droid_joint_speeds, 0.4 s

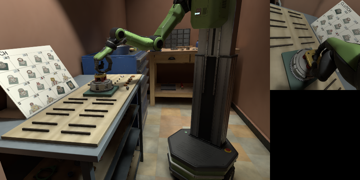R joints 40 6 69 -72 8, 691 -226 934, 0 0 -100, 98 -19 0, 1, tips 19 34 106, 21 55 108, 7 45 70, -10 41 62. Torso joints 761. Base. Camera 1144 554 1121, -62 -72 -31, -75 66 -5

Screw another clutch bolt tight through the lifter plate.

[0.00, 0.01, 0.01, 0.00, 0.00, 0.95, -0.021, -0.002, -0.002, 0.018, 0.003, -0.002, 0.000, 0.000, 0.000, 0.000, 0.000, 0.000, 0.000, 0.000, 0.000, 0.002]
